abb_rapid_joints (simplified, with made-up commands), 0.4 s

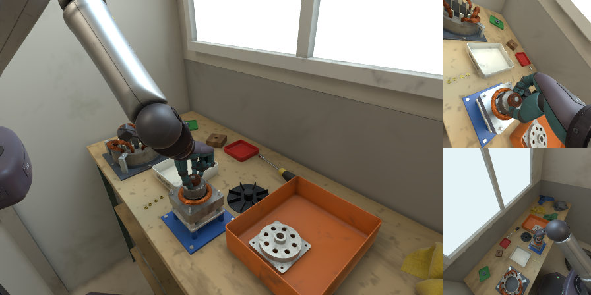R joints 10 51 -43 107 -92 -66 43, 460 -207 975, 2 0 -100, 84 55 2, 35, tips 15 24 124, 23 73 125, 6 73 124, -10 40 65, -22 40 59. Torso joints 798. Base. Camera 221 -652 1360, 51 69 -51, 78 -62 -5
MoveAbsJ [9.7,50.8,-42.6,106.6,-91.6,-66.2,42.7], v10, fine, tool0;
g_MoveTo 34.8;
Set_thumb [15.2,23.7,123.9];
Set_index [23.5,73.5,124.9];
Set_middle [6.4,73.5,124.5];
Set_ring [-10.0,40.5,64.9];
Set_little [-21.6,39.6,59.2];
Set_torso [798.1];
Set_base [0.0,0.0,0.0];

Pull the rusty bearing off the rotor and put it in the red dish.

MoveAbsJ [10.0,51.0,-42.4,106.4,-91.6,-66.6,42.8], v10, fine, tool0;
g_MoveTo 45.6;
Set_thumb [15.1,16.4,124.0];
Set_index [23.5,76.5,125.9];
Set_middle [6.4,76.5,125.5];
Set_ring [-10.0,40.5,65.9];
Set_little [-21.5,38.6,59.6];
Set_base [0.0,0.1,0.0];
